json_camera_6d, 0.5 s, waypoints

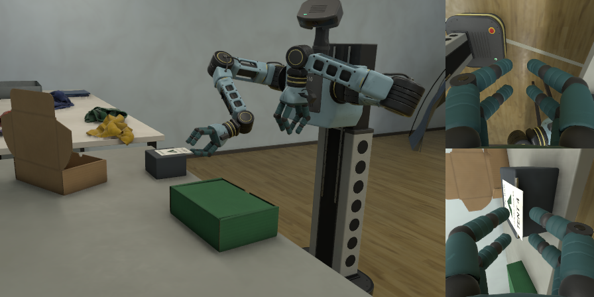R -103 -7 1449, -84 42 -35, 28 88 38, 22, tips 19 -19 131, 19 19 131, -19 19 131, -19 -19 131. L 212 -64 1274, -7 94 33, -89 9 -45, 16, tips 19 16 131, 19 -16 131, -19 -16 131, -19 16 131. Base. Camera 1210, 2 -97 -24
{"right": {"position": [-0.103, -0.007, 1.449], "rotation": [-0.466, -0.224, 0.856, 0.279, 0.881, 0.383], "gripper": 0.022, "thumb": [0.019, -0.019, 0.131], "index": [0.019, 0.019, 0.131], "middle": [-0.019, 0.019, 0.131], "ring": [-0.019, -0.019, 0.131]}, "left": {"position": [0.212, -0.064, 1.274], "rotation": [0.453, 0.327, -0.829, -0.889, 0.091, -0.449], "gripper": 0.016, "thumb": [0.019, 0.016, 0.131], "index": [0.019, -0.016, 0.131], "middle": [-0.019, -0.016, 0.131], "ring": [-0.019, 0.016, 0.131]}, "base": [0.000, 0.000, 0.000]}

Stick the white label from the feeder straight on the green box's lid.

{"right": {"position": [-0.124, 0.002, 1.441], "rotation": [-0.468, -0.224, 0.855, 0.286, 0.877, 0.386], "gripper": 0.022, "thumb": [0.019, -0.019, 0.131], "index": [0.019, 0.019, 0.131], "middle": [-0.019, 0.019, 0.131], "ring": [-0.019, -0.019, 0.131]}, "left": {"position": [0.213, -0.064, 1.274], "rotation": [0.454, 0.323, -0.830, -0.889, 0.099, -0.447], "gripper": 0.016, "thumb": [0.019, 0.016, 0.131], "index": [0.019, -0.017, 0.131], "middle": [-0.019, -0.018, 0.131], "ring": [-0.019, 0.016, 0.131]}, "base": [0.000, 0.000, 0.000]}
